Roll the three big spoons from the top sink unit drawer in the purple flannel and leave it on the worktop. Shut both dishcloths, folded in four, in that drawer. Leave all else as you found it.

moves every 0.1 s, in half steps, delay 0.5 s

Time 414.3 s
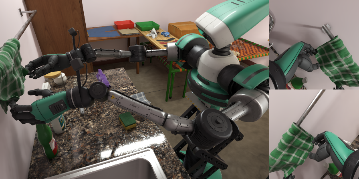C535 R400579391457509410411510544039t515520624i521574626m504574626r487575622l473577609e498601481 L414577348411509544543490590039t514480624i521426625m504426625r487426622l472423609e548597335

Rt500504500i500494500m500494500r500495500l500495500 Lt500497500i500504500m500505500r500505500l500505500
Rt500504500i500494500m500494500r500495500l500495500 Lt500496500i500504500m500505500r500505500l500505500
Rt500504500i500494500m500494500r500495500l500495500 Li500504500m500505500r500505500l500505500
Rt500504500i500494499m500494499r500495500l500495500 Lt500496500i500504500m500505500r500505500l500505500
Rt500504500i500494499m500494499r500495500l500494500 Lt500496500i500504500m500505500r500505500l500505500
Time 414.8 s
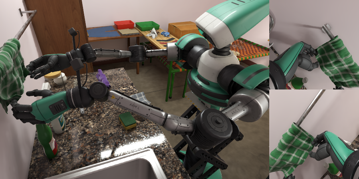C535 R400579392457509410411510544026t515525624i521566626m504566626r487568622l473571609e498601481 L414577348411509544543490590028t515475624i521431625m504432625r487432622l472431609e548597335

Rt500504500i500494500m500494500r500495500l500494500 Lt500496500i500504500m500505500r500505500l500505500
Rt500504500r500495500l500494500 Lt500496500i500504500m500505500r500505500l500505500
Rt500505500i500495500m500495500r500495500l500494500 Lt499496500i500505500m500505500r500506500l500505500
Rt500505500i500494499m500494500r500495500l500494500 Lt499496500i500505500m500505500r500506500l501505500
Rt500505500i500495499r500495500l500494500 Lt500496500i500505500m500505500r500506500l501505500
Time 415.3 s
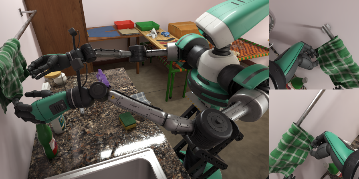C535 R400579392457509410411510544011t515531624i521557625m504557625r487560622l472564609e498601481 L414577348411509544543490590016t515470624i521437625m504440625r487440622l472438609e548597335

Rt500505500r500495500l500494500 Lt500495500i500505500m500505500r500506500l500505500
Rt500506500r500495500 Lt500495500i500505500m500505500l500504500
Rt500507499 Lt500495500i500505500
Rt500508499 Lt500495500i500506499
Rt500508499i500497499 Lt500493499
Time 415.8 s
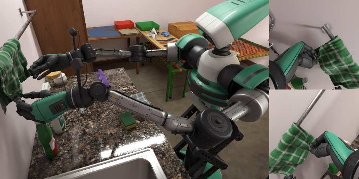C535 R400579392457509410411510544000t515537624i521550625m504549626r487553622l472554610e498601481 L414577348411509544543490590003t515464624i521444625m504448625r487448622l472446609e548597335

Rt500506499i500498499m500498499
Rt501513495i499492497m500496498 Lt501490497i499506498m500503499
Rt503526488i498485494m501492496 Lt503476489i498514494m501507496
Rt505538478i497479489m501489493 Lt505463480i497521490m501511493
Rt506539477i497478489m501489493 Lt506461477i496523489m501512493
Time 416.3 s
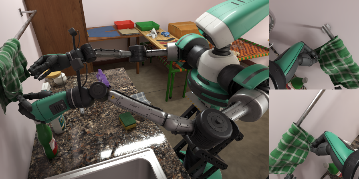C535 R400579392457509410411510544000t515540625i521550626m504548626r487547622l472549610e498601481 L414577348411509544543490590000t515460625i522448626m504452626r487453622l472451609e548597335

hold
Rt506535479
hold
hold
hold
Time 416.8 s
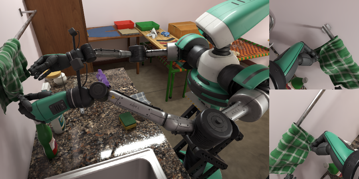C535 R400579392457509410411510544000t514545624i522549625m505547626r487547622l472549610e498601481 L414577348411509544543490590000t515457624i522450626m505453625r487453622l472451609e548597335

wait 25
R508492506502500496500 L510492503501500498500
R517484511503500495500 L521486504503500495500
R523478512503500495500 L527482505501500494500
R524480510503500495500 L526482506501500494500
R521480511503500495500 L526482506501500494500e513484484
R519484512503500495500 L522484505503500495500
R513490506 L514490503502500496500
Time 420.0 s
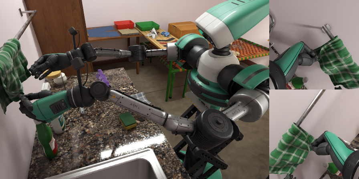C535 R401578392457510410411511544000t513546623i522549625m504547626r487547622l472549610e498601482 L416577348411510544543489590000t515456624i522450626m505454625r487453622l472451609e548597335

R504496502501500498500
R500498500
Rt502497501i499502500m500503499r500504500l501504500
Rt501496501i500503501m499504500
hold
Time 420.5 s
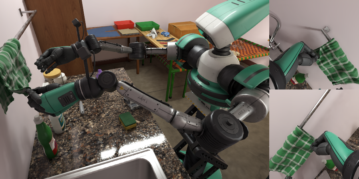C535 R406573395457514411412514544000t513546623i522549625m504547626r487547622l472549610e498599486 L422573350411514544542486590000t515456624i522450626m505454625r487453622l472451609e551594331

R502498501t500505498i500496499m499500500
R502498501t500502499i500497499
Rm500499500e500492504
Rm501499500
Rt501502499i500501500
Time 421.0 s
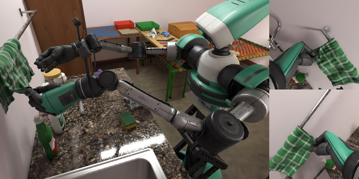C535 R406573395458515411412515544000t514543624i522552626m504550625r487550622l473552609e498598486 L422573350411514544542486590000t515456624i522450626m505454625r487453622l472451609e552594330

Ri500501500
hold
Rt501503499i500501500m500499499
Rt501504499i500501500
hold
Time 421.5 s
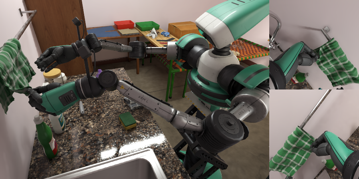C535 R407573395457515411412515544000t513542624i522550625m503550626r487551622l473553610e498597487 L422573350411514544542486590000t515456624i522450626m505454625r487453622l472451609e552594330

hold
hold
Rt501503499
hold
hold
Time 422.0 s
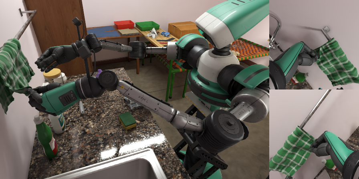C535 R407573395458515411412515544000t513541624i522549625m504550625r487551622l473553610e498597487 L422573350411514544542486590000t515456624i522450626m505454625r487453622l472451609e552594330

hold
hold
hold
Ri501501500
hold
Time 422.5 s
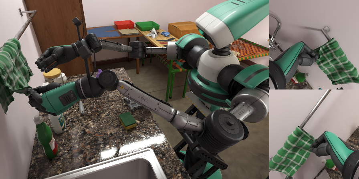C535 R407573395458515411412515544000t513541624i522549625m504550625r487551622l473553610e498597487 L422573350411514544542486590000t515456624i522450626m505454625r487453622l472451609e552594330

hold
Rt500503499
hold
hold
hold
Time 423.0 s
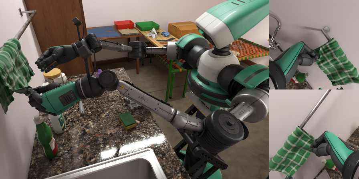C535 R407573395458515411412515544000t513541624i522549625m504550625r487551622l473553610e498597487 L422573350411514544542486590000t515456624i522450626m505454625r487453622l472451609e552594330

hold
hold
hold
hold
hold
hold
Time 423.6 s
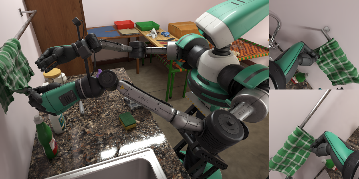C535 R407573395458515411412515544000t513541624i522549625m504550625r487551622l473553610e498597487 L422573350411514544542486590000t515456624i522450626m505454625r487453622l472451609e552594330

hold
Ri500502501
hold
Ri501503501
Rt500498499i501506501m500504500r500504500l499504500 Lt504472485i497515493m500504496r500495500l499496501
Rt500487501i500515502m500511501r500511500l499509501 Lt501497496i499496499m499489500r499487501l498485502
Rt500477500i500521501m499521501r500523501l499520500 Lt500520500i500481500m499478501r499476501l499478501
Rt500478501i501522500m500516500r500519500l499518500 Lt500524501i498476500m499475501r499476501l501477499
Rt501487500i499515498m501513500r500512499l501513499 Lt501529501i498477499m499483500r501485499l502487498
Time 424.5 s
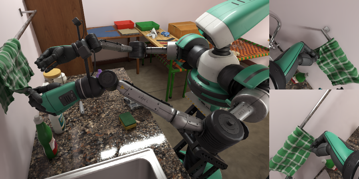C535 R407573395458515411412515544000t513542624i522550626m504550625r487551622l473553610e498597487 L422573350411514544542486590000t515456624i522450626m505454625r487453622l472451609e552594330

Rm501507499r500505499l501507499 Lt500513500i499489499m500490499r501493499l501493499
Ri499502499 Lt500504500i500497500r501498499
Ri499500499m500502500 Lm500498500l500498500
hold
Rt501501500 Lt500499500i500501500
